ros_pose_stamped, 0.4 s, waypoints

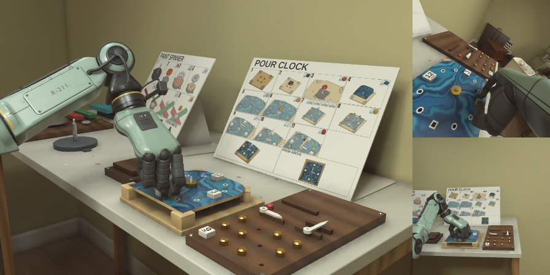R 549 79 863, 5 7 -100, 32 -95 -5, 9, tips 22 35 129, 25 74 131, 8 53 78, -13 51 69. Camera 397 -686 1164, 29 93 -24, 95 -30 0
pose: {position: {x: 0.5495, y: 0.0793, z: 0.8627}, orientation: {x: -0.986, y: -0.159, z: -0.029, w: 0.030}}
gripper: {position: 0.0094}
thumb: {thumb_x: 0.0222, thumb_y: 0.0352, thumb_z: 0.1286}
index: {index_x: 0.0246, index_y: 0.0742, index_z: 0.1312}
middle: {middle_x: 0.0082, middle_y: 0.0532, middle_z: 0.0778}
ring: {ring_x: -0.0134, ring_y: 0.0509, ring_z: 0.0686}

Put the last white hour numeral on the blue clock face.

pose: {position: {x: 0.5497, y: 0.0783, z: 0.8707}, orientation: {x: -0.986, y: -0.159, z: -0.029, w: 0.030}}
gripper: {position: 0.0101}
index: {index_x: 0.0234, index_y: 0.0773, index_z: 0.1302}
middle: {middle_x: 0.0082, middle_y: 0.0522, middle_z: 0.0889}
ring: {ring_x: -0.0134, ring_y: 0.0489, ring_z: 0.0786}
